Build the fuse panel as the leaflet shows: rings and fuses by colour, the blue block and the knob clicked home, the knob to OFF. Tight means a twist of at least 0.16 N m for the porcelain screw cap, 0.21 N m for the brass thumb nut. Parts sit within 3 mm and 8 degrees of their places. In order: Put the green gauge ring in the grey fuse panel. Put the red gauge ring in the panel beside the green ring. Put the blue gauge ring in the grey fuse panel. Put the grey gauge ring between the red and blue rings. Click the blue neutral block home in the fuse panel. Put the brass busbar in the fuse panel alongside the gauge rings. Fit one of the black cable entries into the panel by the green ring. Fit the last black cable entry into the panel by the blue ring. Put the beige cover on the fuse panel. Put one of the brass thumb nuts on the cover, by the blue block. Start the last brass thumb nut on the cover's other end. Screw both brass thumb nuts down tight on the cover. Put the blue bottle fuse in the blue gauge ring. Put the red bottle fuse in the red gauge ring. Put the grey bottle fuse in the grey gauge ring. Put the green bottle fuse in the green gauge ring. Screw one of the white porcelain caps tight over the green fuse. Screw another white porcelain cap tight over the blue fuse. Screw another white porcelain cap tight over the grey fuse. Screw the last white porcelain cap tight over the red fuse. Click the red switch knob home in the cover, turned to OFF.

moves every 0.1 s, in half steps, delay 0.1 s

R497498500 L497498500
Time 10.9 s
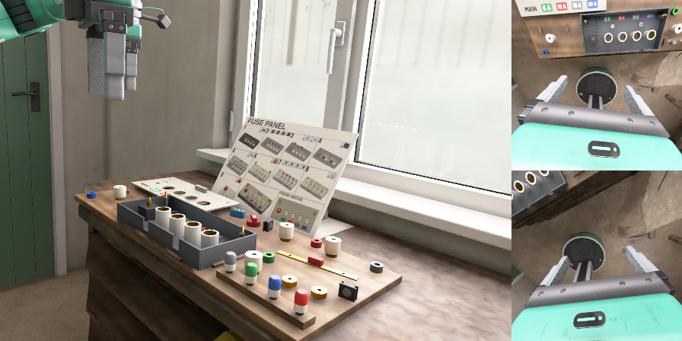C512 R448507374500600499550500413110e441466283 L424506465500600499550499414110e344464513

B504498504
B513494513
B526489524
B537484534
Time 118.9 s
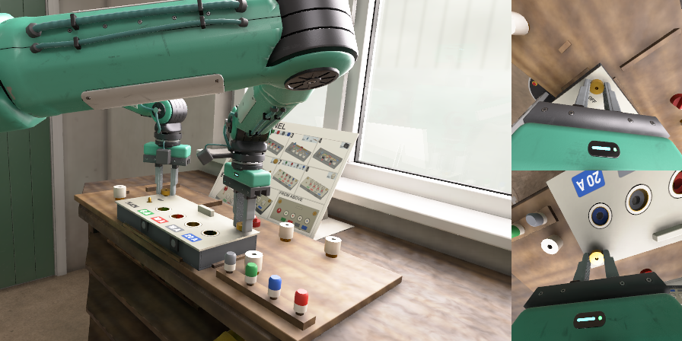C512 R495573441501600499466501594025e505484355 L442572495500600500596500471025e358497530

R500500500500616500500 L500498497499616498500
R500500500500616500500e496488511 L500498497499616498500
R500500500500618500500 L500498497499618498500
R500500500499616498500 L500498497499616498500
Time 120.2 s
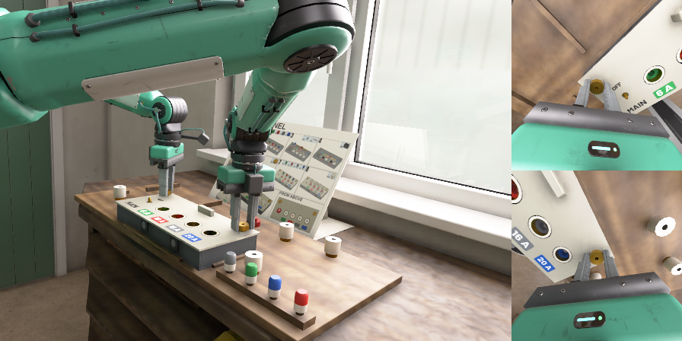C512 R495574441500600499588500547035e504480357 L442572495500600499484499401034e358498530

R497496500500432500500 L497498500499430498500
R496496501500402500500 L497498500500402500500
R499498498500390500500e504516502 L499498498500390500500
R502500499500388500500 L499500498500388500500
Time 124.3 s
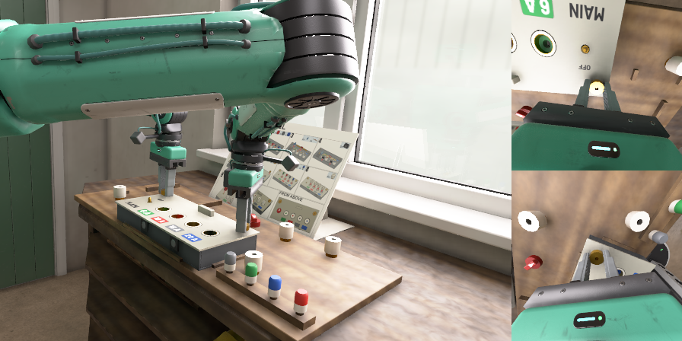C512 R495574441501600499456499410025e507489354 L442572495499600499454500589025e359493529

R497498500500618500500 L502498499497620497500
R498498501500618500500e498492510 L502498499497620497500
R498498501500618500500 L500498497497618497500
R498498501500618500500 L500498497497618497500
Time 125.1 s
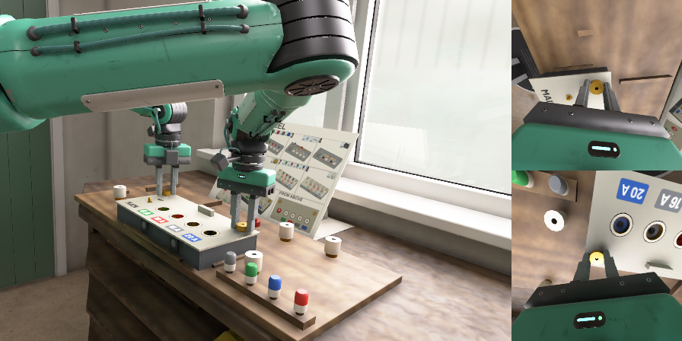C512 R495574441500600499421501561025e506485355 L442573495500600500596500527025e358496530

R498498501500618497500e496488511 L500498497497618500500e503506500
R498498501500618497500 L500498497499618498500
R498500501499618498500e496488511 L500498497499618498500
R500500500500618500500 L500498497499618498500
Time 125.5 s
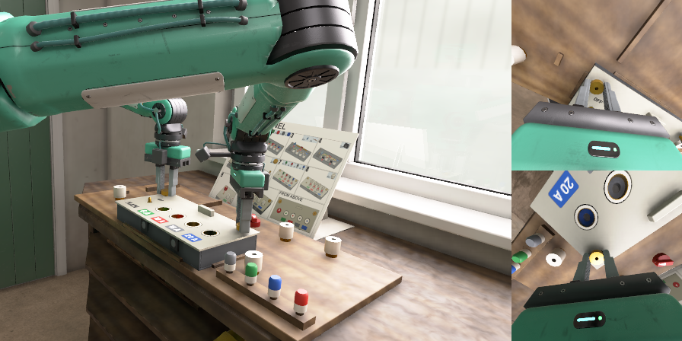C512 R495574441500600499498501600025e505483356 L442573495500600499582500442025e358498530

R500500500500616500500 L500498497499618498500
R500500500499614498500e496488511 L500498497497616500500
R500500500499598498500 L499498498497598500500
R499500498500576500500 L499498498499576498500
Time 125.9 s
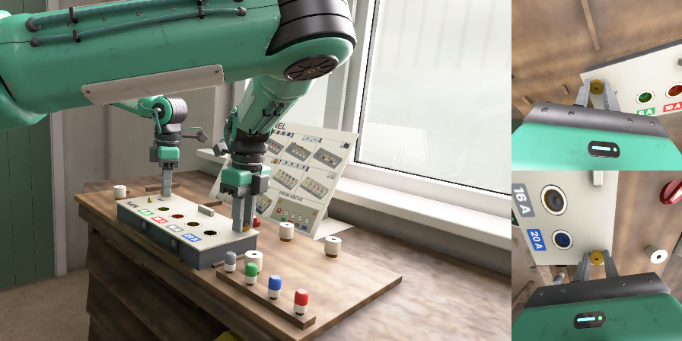C512 R495574441500600499574500567025e505480357 L442573495500600499509499400025e358499530

R499500498500542500500 L499498498499544498500
R499500498500514500500
hold
hold
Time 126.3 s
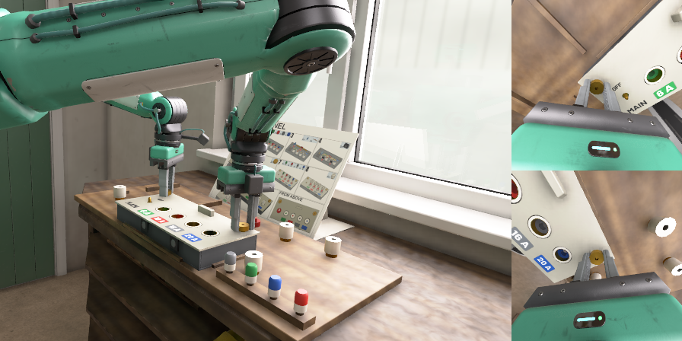C512 R495574441500600499589500545025e504480357 L442573495500600499482499402025e358500530

R499500498500484500510e499498508 L499498498500482500510e503494495
R499500498500462500508 L499498498500462500508
R497498500500430500500 L499498498500430500500
R497498500500402500500 L499498498500402500500
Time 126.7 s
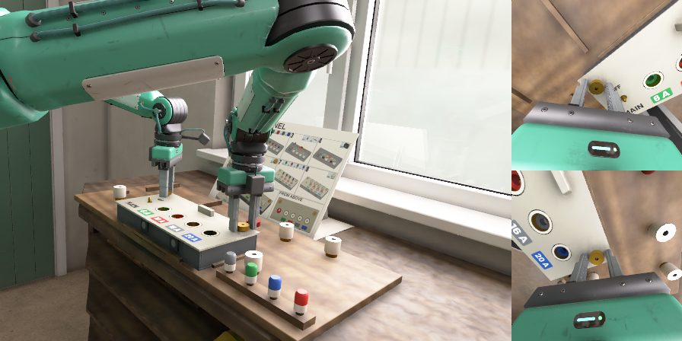C512 R495574441500600499579500562033e504480357 L443573495500600499502499400033e358499530

R499496498500390500500 L499498498500390500500
R499498498500388500500e503512500 L499498498500388500500e502494499
R498498501500388500500 L497498500500388500500
R499498498500388500500 L497498500500388500500
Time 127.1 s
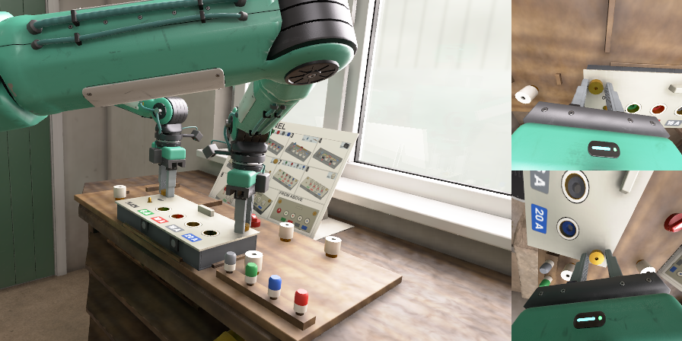C512 R495574441500600499508501600033e505483356 L443572495500600499575499434033e358498530

R499498498501388502500e503512497 L497500500500388500500
R499498498501388502500 L499498498501388502500e507492496
R499498498502388499500 L499498498501388502500
R497498500500388500500 L499498498502388499500
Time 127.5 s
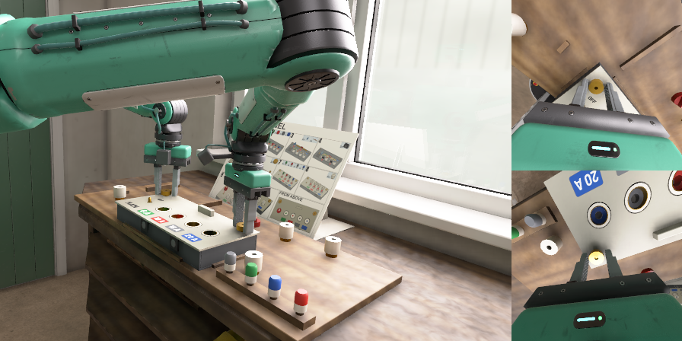C512 R495574441500600499431501572033e506486355 L443573495500600499599501512033e358496530

R497498500500388500500e501508504 L497498500502388499500
R497498500500388500500 L497498500500388500500e502492499
R497498500500388500500 L497498500500388500500
R499498498500388500500 L497498500501388502500
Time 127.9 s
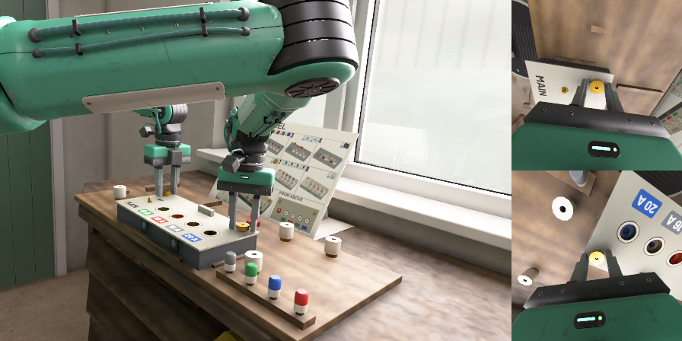C512 R495574441501600499400501496033e506487355 L443573495500600499557501582033e358495529

R499498498501388502500 L499498498501388502500e507496496
R499498498501388502500 L499498498500388500500
R499498498500388500500e501506504 L497498500500388500500e503490497
R499498498500388500500 L497498500500388500500
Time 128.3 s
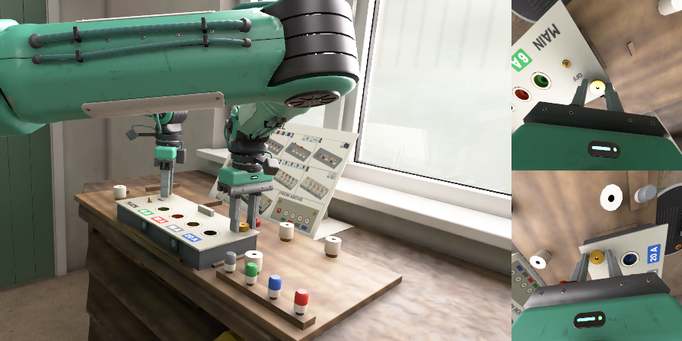C512 R495574441500600499437499423033e507489354 L443573495500600499476501597033e359493529

R498498501500388500500 L500498500503388500500
R499500498500388500500e501510504 L497500500501388502500
R497498500500388500500 L497498500500388500500
R497496500500388500500e500506503 L497498500500388500500e505488496
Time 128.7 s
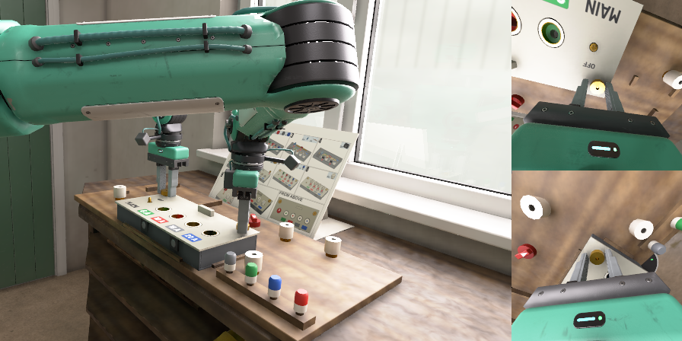C512 R495574441501600499516499401033e507491353 L443573495500600499411501546033e359491529

R497498500500388500500 L499498498500388500500
R499498498500392500500e501508502 L499498498501392502500
R499498498500414500500 L499498498501414502500
R497498500500440500484 L499498498500440500484
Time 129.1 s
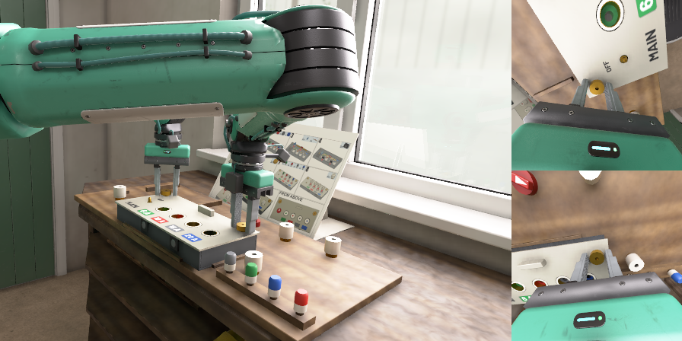C512 R495574441500600499583499444033e507492353 L442573495500600499405500467033e360488528

R497498500500468500500 L497498500500468500500
hold
hold
hold
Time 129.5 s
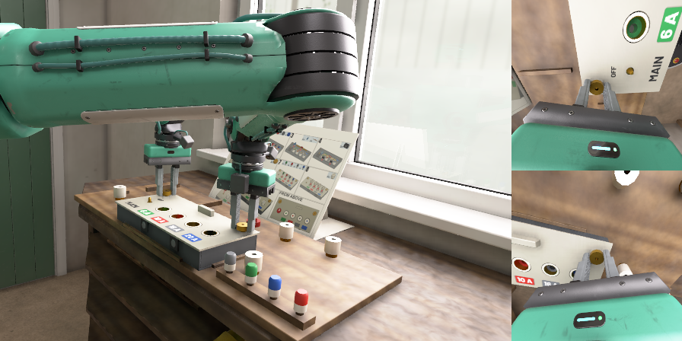C512 R495574441500600499592499462025e507493353 L443573495500600499414500449025e360488528

hold
R499498498500530500500e498492507 L498498501500530500500
R499498498500562500500 L498498501500562500500
R499498498500590500500 L498498501499590498500
R497498500500608500500 L498498501499610498500e500514503
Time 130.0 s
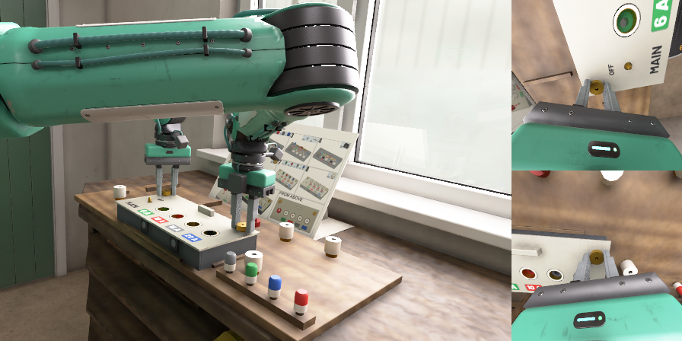C512 R495574441500600499576499435025e507491353 L442573495500600499403500477025e359490528

R497498500500616500500 L500498500499618498500
R497498500500618500500 L500498500500618497500
R497498500499618498500e498492510 L500498500500618497500
R497498500499618498500 L500498500499620498500e503510500
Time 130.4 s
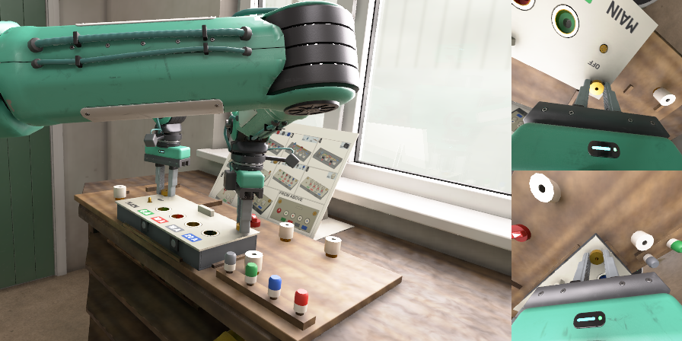C512 R495574441500600499499499400025e507490353 L442573495500600499420500560025e359492529

R497498500500616500500 L502498499499620498500
R498498501500616500500 L502498499499620498500
R498498501500618500500e498492510 L502498499497620497500
R498498501500618500500 L503498497497620497500
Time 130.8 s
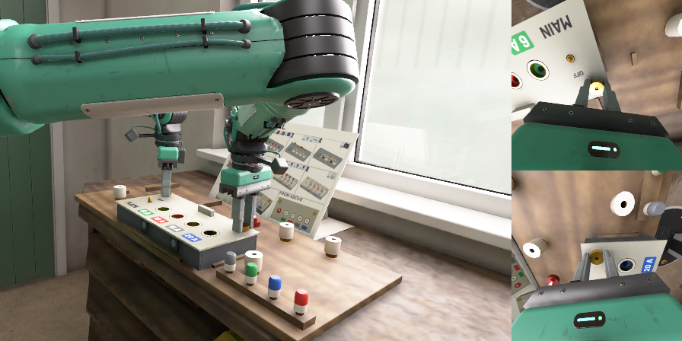C512 R495574441501600499422500437025e507488354 L442573495499600500496500600025e359494529

R498498501500618500500 L503498497497620497500e503510500
R498498501500618500500 L503498497497620497500
R498498501500618500500e498492510 L502498496496620498500
R498498501500618500500 L502498496497620500500
